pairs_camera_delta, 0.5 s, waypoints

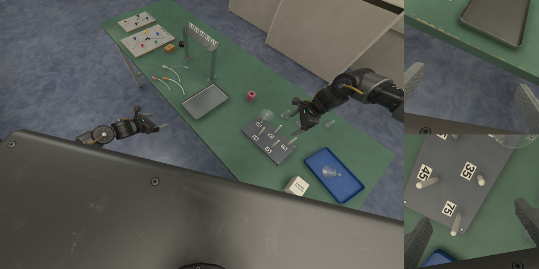R 450 -51 736, -13 41 90, 17 -89 43, 100. L -235 -79 814, 53 -28 80, 78 53 -33, 110. Base. Camera 800, 0 -44 -90

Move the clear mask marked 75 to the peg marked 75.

R: position x=-83 y=-87 z=+38 rotation rx=+3.6 ry=-19.5 rz=+10.4 | L: position x=+0 y=+0 z=+0 | base forward=+0 left=+0 turn_left=+0.0
